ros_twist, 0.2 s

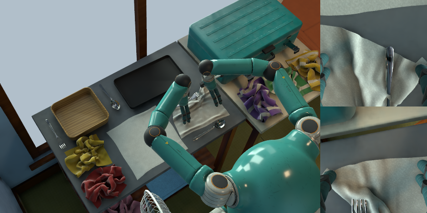R 572 -131 801, -6 -22 -97, -99 10 4, 121, tips 0 -66 148, 12 72 146, -12 72 147. L 576 58 796, 0 0 -100, 100 -9 0, 126, tips 0 72 146, 12 -74 147, -12 -74 147. Base. Camera -211 707 2466, 43 -29 -85, -53 -85 2

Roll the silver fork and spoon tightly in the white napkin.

right_twist: {linear: {x: 0.012, y: 0.003, z: 0.008}, angular: {x: -0.03, y: 0.01, z: 0.02}}
right_gripper: {position: 0.122}
right_thumb: {thumb_x: 0.000, thumb_y: -0.014, thumb_z: -0.001}
right_index: {index_x: 0.000, index_y: 0.000, index_z: 0.000}
right_middle: {middle_x: 0.000, middle_y: 0.000, middle_z: 0.000}
left_twist: {linear: {x: 0.004, y: 0.000, z: 0.006}, angular: {x: 0.00, y: 0.00, z: 0.00}}
left_gripper: {position: 0.126}
left_thumb: {thumb_x: 0.000, thumb_y: 0.006, thumb_z: 0.000}
left_index: {index_x: 0.000, index_y: 0.000, index_z: 0.000}
left_middle: {middle_x: 0.000, middle_y: 0.000, middle_z: 0.000}
cmd_vel: {linear: {x: 0.000, y: 0.000}, angular: {z: 0.00}}
